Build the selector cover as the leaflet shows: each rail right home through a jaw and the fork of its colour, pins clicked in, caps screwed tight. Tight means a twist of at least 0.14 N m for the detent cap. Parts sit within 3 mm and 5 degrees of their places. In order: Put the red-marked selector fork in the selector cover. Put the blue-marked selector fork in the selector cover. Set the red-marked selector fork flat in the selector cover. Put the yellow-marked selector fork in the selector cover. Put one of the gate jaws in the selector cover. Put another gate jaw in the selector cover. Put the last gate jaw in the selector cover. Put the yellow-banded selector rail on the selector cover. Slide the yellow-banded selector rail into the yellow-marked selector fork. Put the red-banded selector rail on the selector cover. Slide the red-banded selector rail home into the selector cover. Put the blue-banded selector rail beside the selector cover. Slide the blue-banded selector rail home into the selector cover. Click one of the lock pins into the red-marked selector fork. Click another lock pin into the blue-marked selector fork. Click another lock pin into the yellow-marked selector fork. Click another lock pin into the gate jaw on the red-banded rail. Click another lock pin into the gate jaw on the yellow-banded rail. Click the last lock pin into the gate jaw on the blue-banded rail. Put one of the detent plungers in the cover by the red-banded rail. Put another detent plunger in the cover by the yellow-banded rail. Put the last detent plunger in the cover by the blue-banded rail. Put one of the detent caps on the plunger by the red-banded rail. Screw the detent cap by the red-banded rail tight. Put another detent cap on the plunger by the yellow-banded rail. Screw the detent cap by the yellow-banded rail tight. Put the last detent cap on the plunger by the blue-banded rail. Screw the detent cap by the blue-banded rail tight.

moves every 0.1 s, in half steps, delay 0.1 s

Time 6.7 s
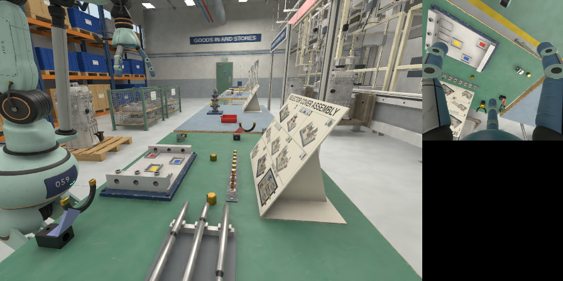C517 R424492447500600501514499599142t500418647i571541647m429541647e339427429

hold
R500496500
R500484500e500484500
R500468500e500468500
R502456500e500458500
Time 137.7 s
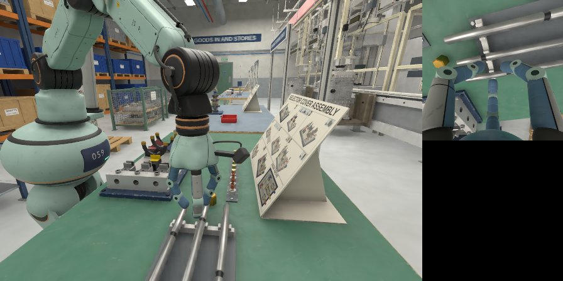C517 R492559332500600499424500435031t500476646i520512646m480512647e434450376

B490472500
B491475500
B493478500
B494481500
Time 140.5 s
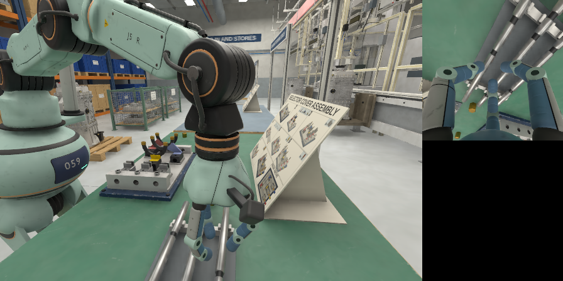C517 R504561314499600500401499512031t500476646i520512646m480512647e435473360

R500502500t500494500i506503500m494503500
R498516498t500493500i507504500m493504500
R496532496m494503500
R496542498
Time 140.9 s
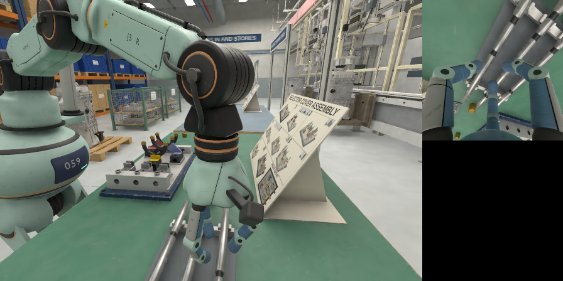C517 R503563314499600500401499512042t500471646i525515646m475515647e435475359

R498542498
R500536500
R500524500
hold
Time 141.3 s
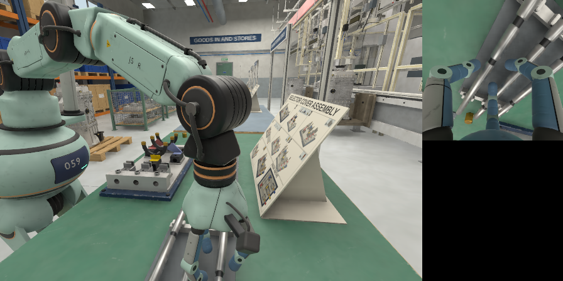C517 R503571313499600500401499512046t500470646i527516646m473516647e436480359

R500502500
hold
hold
Rt500511500i490494500m510494500
hold
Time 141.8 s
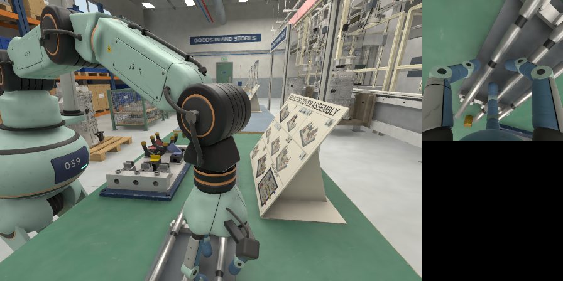C517 R503572313499600500401499512045t500470646i526516646m473515647e436480359

Rt500511500i490494500m511494500
Rt500501500m506497500
Rt500505497i494497496m506496496
Rt500514493i486492491m514492490
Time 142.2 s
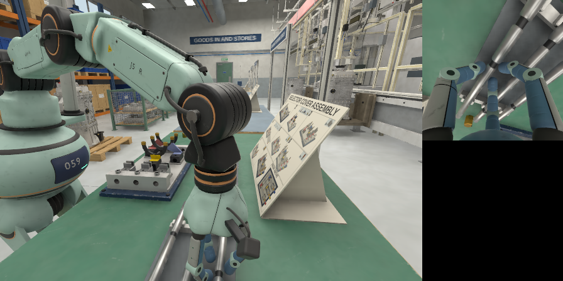C517 R503572313499600500401499512023t500478647i515509646m485509647e436480359

Rt500522488i478487484m522487483
Rt500523487i481488486m519488486
Rt500524487i484489488m516489488
Ri485489489m515489489
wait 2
R498498500
R498494500
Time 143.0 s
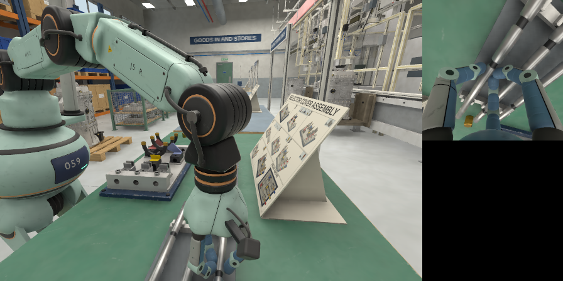C517 R503572313499600500401499512008t500480646i506505641m495505640e436480359

R494482502i485489488
R488466504
R464452509
R433450518
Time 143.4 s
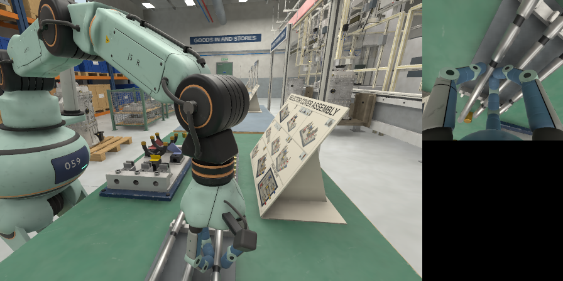C517 R500567314499600500401499512008t500480646i506506641m495506641e434471359

R403450527m515488488
R383452534
R375454538
R371456538
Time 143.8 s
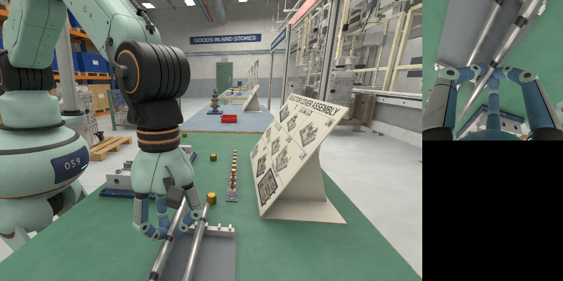C517 R476557321500600499401500512008t500481646i506506641m495506641e422442364

R375460538500500502500
R375466538
R385486534
R407520527
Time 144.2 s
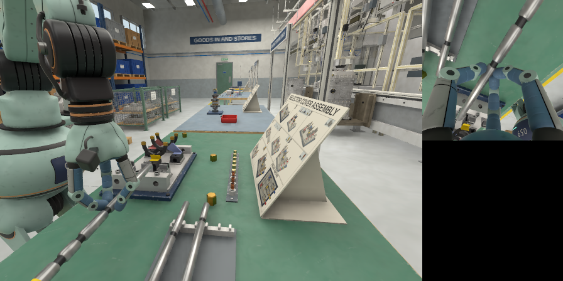C517 R450552328500600499401500513008t500481646i506506641m495506641e409424369

R435548518
R466560509
R488552502
R496540502
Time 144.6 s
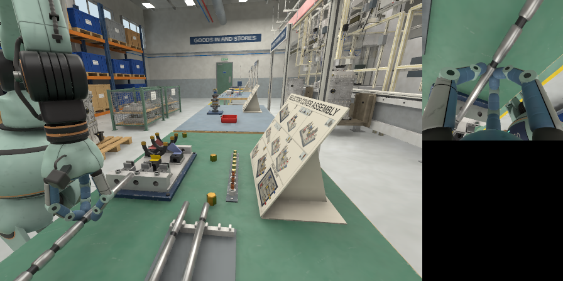C517 R441563331499600499401499513008t500481646i506506641m495506641e410428365

R498522502
R498508502
hold
hold
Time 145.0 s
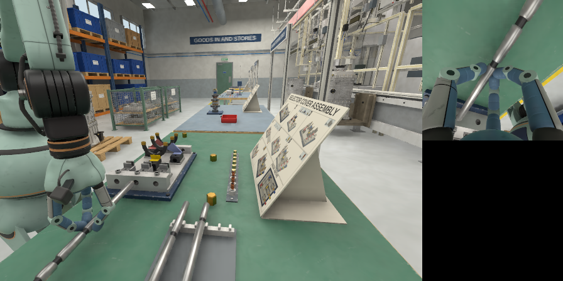C517 R440567331499600499401499513008t500481646i506506641m495506641e411430364

R500498502498502500500
R500500506496502500500
R498500508496502500500
R498500510496502500500
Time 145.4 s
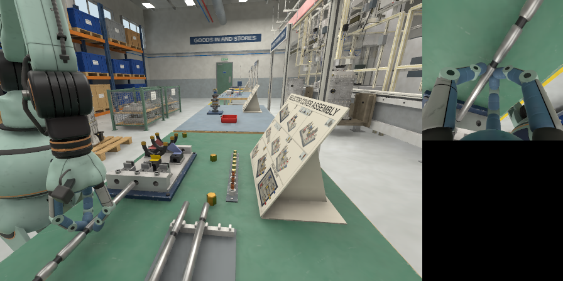C517 R440567332499600497401499514008t500481646i506506641m495506641e412429365

R500500510
R500500510498500500500
R500498510
R502496512
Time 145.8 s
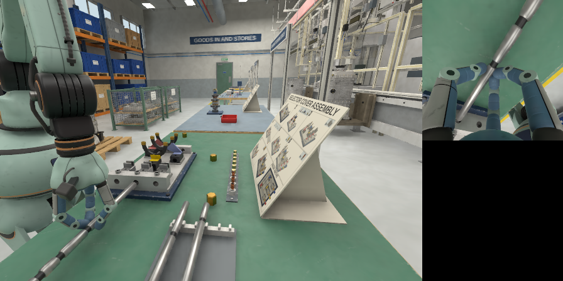C517 R440568334499600496401499514008t500481646i506506641m495506641e412429366

R502496510
R502498510
R502498510
R502496512
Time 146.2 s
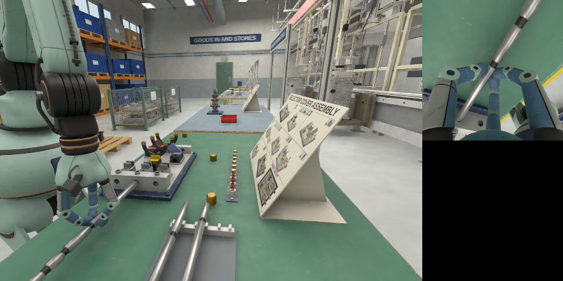C517 R440568336499600495401499514008t500481646i506506641m495506641e413429367

R500496512
R500498510
R502498508
hold
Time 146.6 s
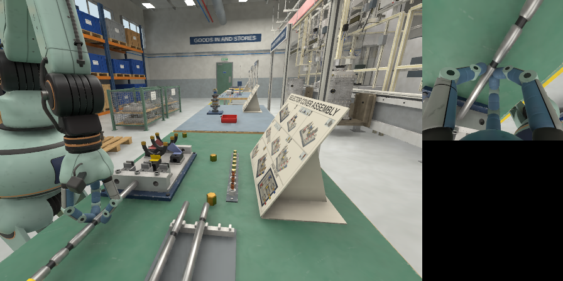C517 R440568338499600496401499514008t500481646i506506641m495506641e413428368

hold
hold
R501496516
R505496534
R506496552
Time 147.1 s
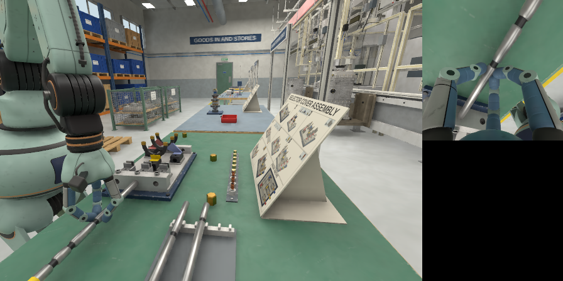C517 R441568340499600496401499514008t500481646i506506641m495506641e414428370

R508496560
R508498564
R508498562
R508498560
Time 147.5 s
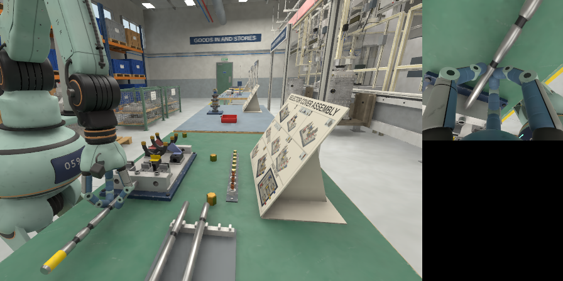C517 R442568353499600495401499514008t500481646i506506641m495506641e416426378

R506496550
R505496538
R503496528
R501496516
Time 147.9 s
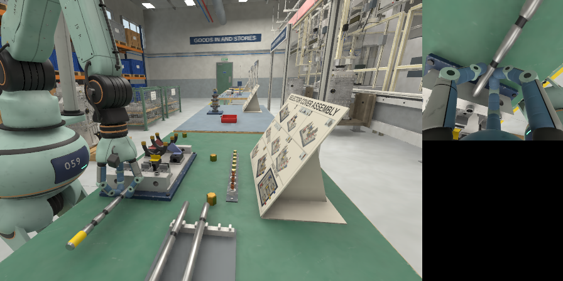C517 R444568363499600495401499514008t500481645i506506641m495506641e417425382

hold
hold
hold
R500500500t500520489i487489489m513489489
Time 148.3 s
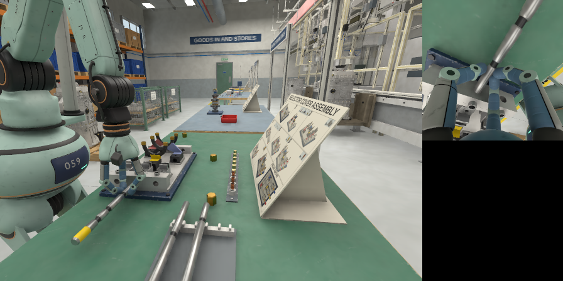C517 R444568364499600495401499514008t500481645i506506641m495506641e417425383

Rt500510495i498496497m501496497
R500498500t500498500i512504504m488504504
Rt500493501i516506505m483506505
Rt500492501i517506505m482506506
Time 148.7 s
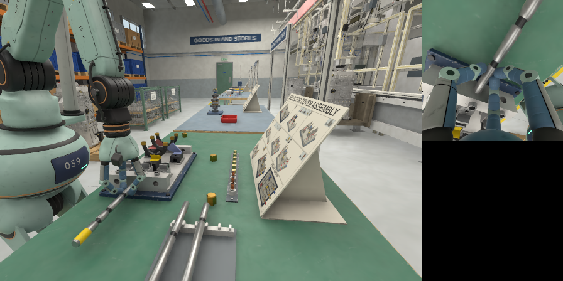C517 R444568364499600495401499514016t500480646i511508643m490509643e417425383

Rm488505503
Rt500499500i503502501m496502501
hold
R500490496500498500500t500501500i499500500m500500501
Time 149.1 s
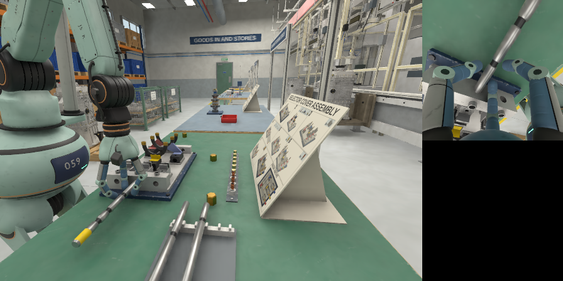C517 R444568364499600496401499514037t500473646i523513647m477513647e417425383

R498474486500496500500m500500501
R497466462502486500500m501500500
R492472430502474502500
R491480400502464500500
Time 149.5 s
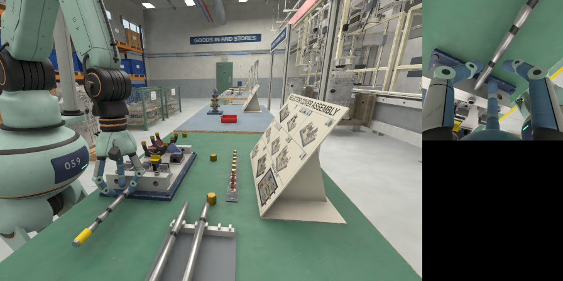C517 R443563359499600496400499506037t500474646i523513647m477513647e412422380

R490486380504456500500
R488494382504456500500
R488498392502460500500
R491512418502468500500
